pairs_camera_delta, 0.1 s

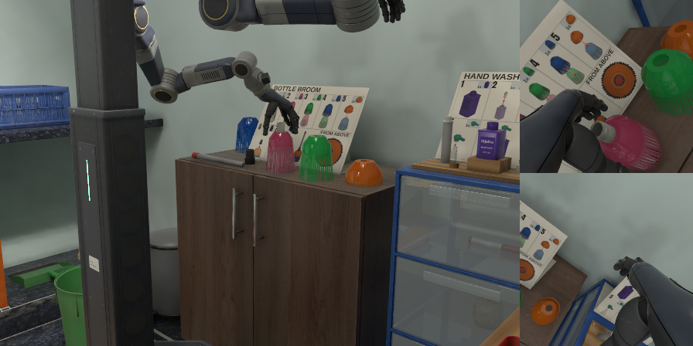R 297 -397 1354, 0 98 21, 68 -15 72, 96, tips 15 -33 109, 21 126 110, 4 126 112, -13 127 108, -29 120 89. L 65 -135 1649, 0 98 22, -93 9 -36, 87, tips 15 4 125, 21 -99 126, 4 -98 126, -12 -98 122, -27 -97 106. Base. Camera 344, 0 -98 -21

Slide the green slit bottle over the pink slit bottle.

R: position x=-16 y=+34 z=+25 rotation rx=+0.0 ry=-2.2 rz=-0.4 thumb thumb_x=+0 thumb_y=+9 thumb_z=+6 index index_x=+0 index_y=-13 index_z=+9 middle middle_x=+0 middle_y=-12 middle_z=+9 ring ring_x=+0 ring_y=-13 ring_z=+9 little little_x=+1 little_y=-11 little_z=+10 | L: position x=+0 y=-24 z=-4 grip=+9 thumb thumb_x=+0 thumb_y=+5 thumb_z=-1 index index_x=+0 index_y=-5 index_z=-1 middle middle_x=+0 middle_y=-5 middle_z=+0 ring ring_x=+0 ring_y=-5 ring_z=+0 little little_x=-1 little_y=-5 little_z=-3 | base forward=+0 left=+0 turn_left=+0.0
